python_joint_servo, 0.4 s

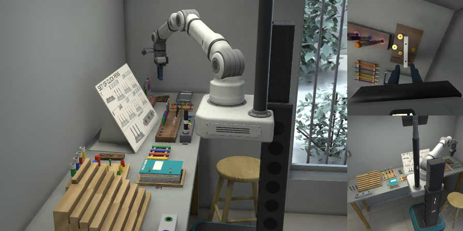R joints 55 65 51 0 64 -79, 471 -599 906, -1 0 -100, 40 -92 -1, 28. Torso joints 554. Base. Camera -53 1874 1531, 17 -93 -32, -98 -18 0
arm.servo_j([0.968, 1.136, 0.891, -0.005, 1.121, -1.375])
arm.gripper.move(0.028)
torso.move(0.554)
base.move(0.000, 0.000, 0.000)

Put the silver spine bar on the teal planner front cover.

arm.servo_j([0.967, 1.144, 0.895, 0.002, 1.103, -1.363])
